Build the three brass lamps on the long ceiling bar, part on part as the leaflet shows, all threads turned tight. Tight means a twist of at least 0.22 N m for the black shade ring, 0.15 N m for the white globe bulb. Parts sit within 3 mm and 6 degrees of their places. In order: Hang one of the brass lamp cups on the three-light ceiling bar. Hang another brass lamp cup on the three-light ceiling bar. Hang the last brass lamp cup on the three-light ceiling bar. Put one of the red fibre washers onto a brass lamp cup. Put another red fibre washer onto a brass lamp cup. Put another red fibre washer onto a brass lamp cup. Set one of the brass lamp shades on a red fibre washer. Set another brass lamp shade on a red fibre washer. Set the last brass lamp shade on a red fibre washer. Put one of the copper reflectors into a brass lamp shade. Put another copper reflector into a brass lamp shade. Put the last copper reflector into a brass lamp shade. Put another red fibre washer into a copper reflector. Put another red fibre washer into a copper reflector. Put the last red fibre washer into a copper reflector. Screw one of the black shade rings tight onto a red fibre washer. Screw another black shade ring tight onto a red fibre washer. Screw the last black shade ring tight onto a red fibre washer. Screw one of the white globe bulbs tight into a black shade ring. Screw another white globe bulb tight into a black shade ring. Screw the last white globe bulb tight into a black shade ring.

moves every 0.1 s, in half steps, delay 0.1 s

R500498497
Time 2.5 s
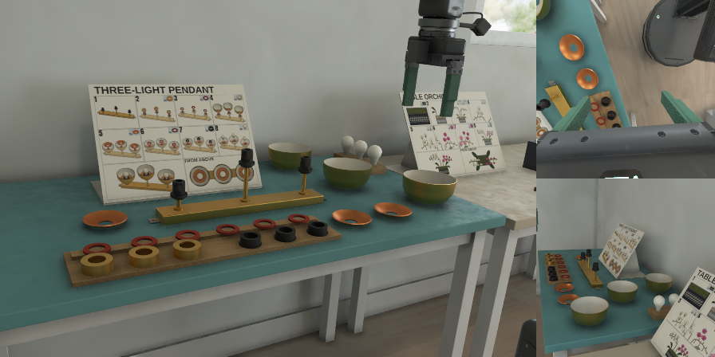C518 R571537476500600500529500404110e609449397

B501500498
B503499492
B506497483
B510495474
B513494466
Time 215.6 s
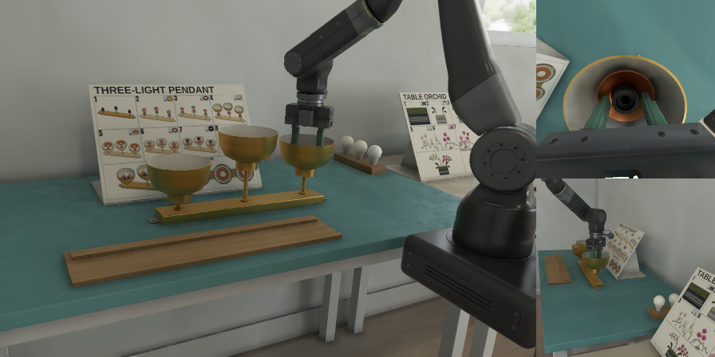C518 R524580545500600500597500477047e570458496

R503500500499496502500
R503500500499500502495
R501498498
R501498498502508501500
R501498498502550501500
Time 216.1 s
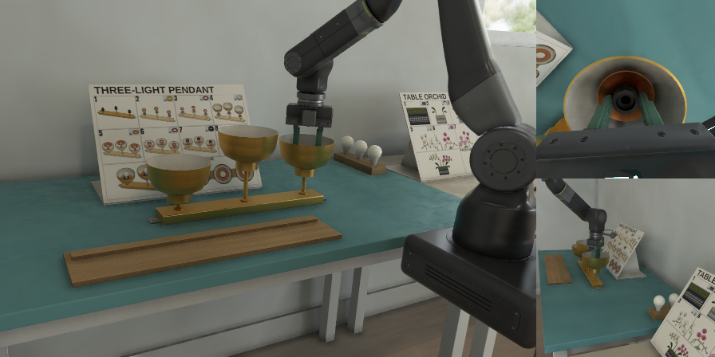C518 R524580546500600499599500488041e570458496

R501498498500594500495
R501498498500616500500
R501498498500622500500
R501498498500622500500
R501498498500622500500
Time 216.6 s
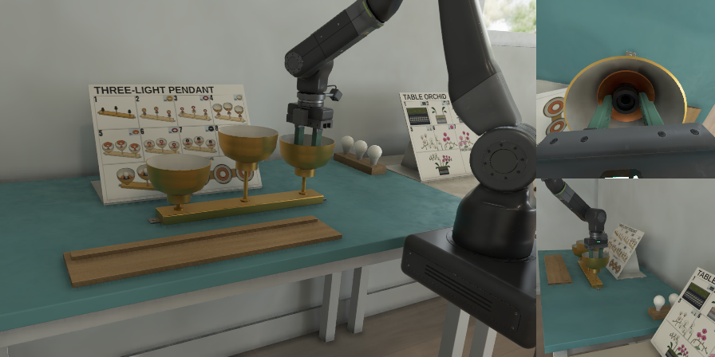C518 R524580545500600500570500428041e570458496

R500498500500622500500
R500498500500622500500
R500498500500622500500
R500498500500622500500
R500498500500622500500
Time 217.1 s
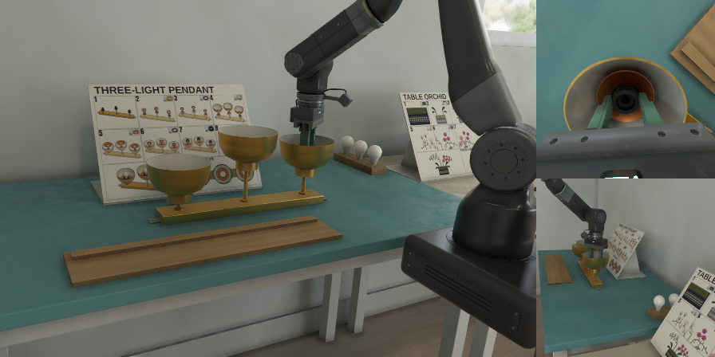C518 R524580545500600500456500410041e570458496

R500498500500620500500
R502498501500620500500
R502498501500622500500
R502498501500622500500
R502498501500622500500
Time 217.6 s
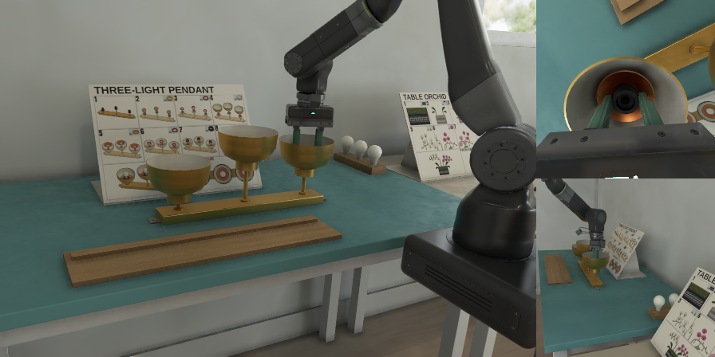C518 R524580545500600500400500500041e569458496

R502498501500622500500
R502498501500622500500
R503498500500622500500
R503498500500622500500
R503498500500622500500
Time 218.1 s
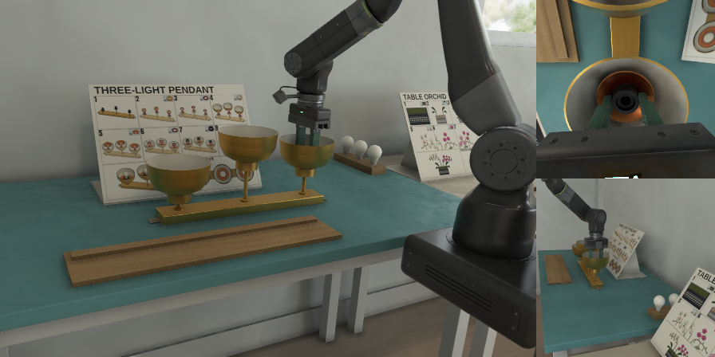C518 R524581545500600500456500590041e569458496

R503498500500614500500
R503498500500572500500
R503498500500528500500
hold
hold
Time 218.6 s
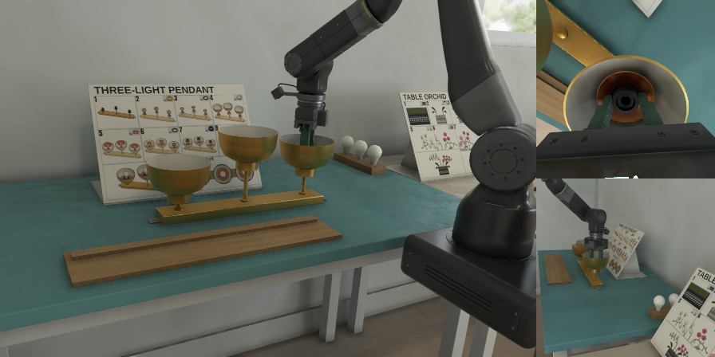C518 R524581545500600500531500595041e569458496

R503498500500498500510
R503498500500498500507
R503498500500500500500
hold
R501498498500492500500
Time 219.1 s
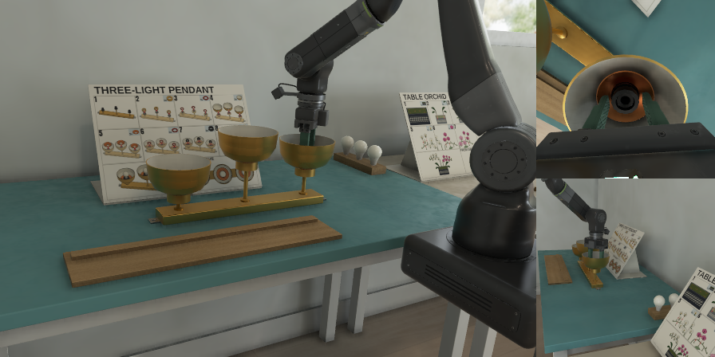C518 R524580546500600500531500595051e570458496

R501498498500452500500
R501498498500410500500
R501498498500388500500
R501500498500384500500
R503500500500382500500
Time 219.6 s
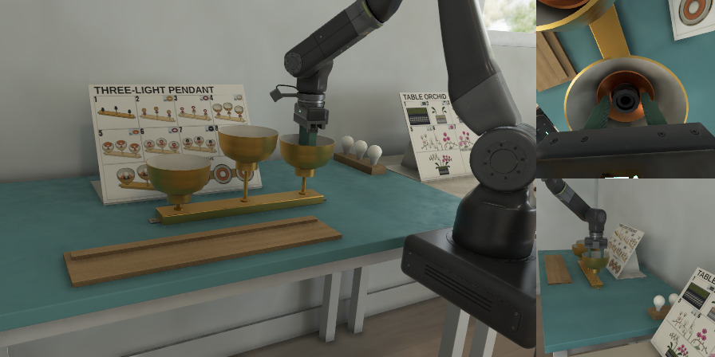C518 R524580545500600500467500594048e570458496

R503498500500382500500
R503498500500384500500
R501498498500384500500
R501500498500382500500
R500498500500382500500
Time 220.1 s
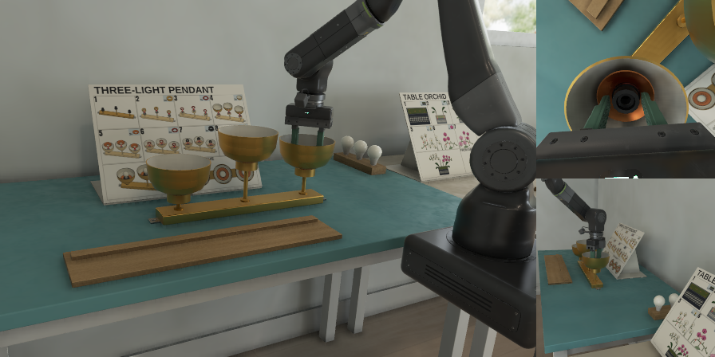C518 R524580545500600500401500516048e569458496

R502498501500384500500
R503498500500384500500
R501500498500382500500
R501500498500382500500
R501498498500384500500
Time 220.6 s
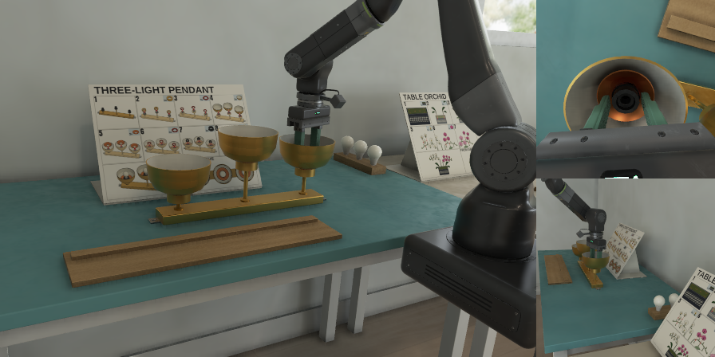C518 R524580545500600500431500427048e569458496

R503498500500384500500
R503498500500382500500
R503500500500390500495
R501498498500432500500
R501498498500474500500
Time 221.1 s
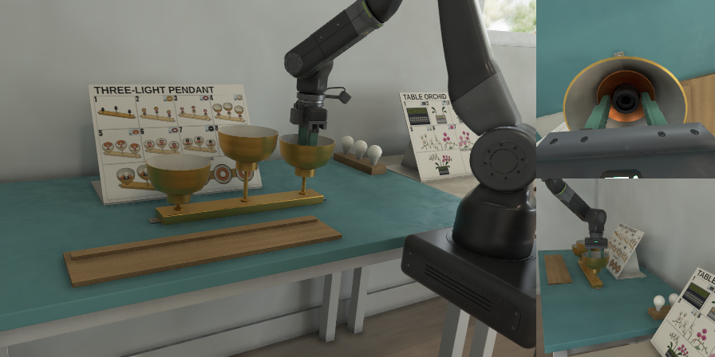C518 R524580545500600500536500407048e569458496

R501498498500496500495
hold
R503500500500500500495
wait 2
R501500498500508500500
R501500498500548500500
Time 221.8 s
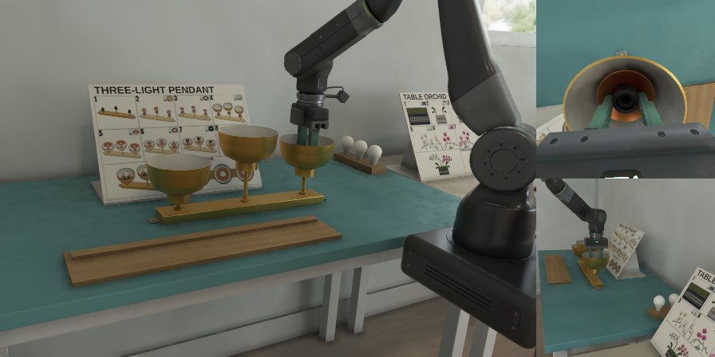C518 R524580545500600500540500408040e569458496

R501500498500592500500
R503500500500612500500
R503500500500616500500
R503500500500616500500
R503500500500618500500
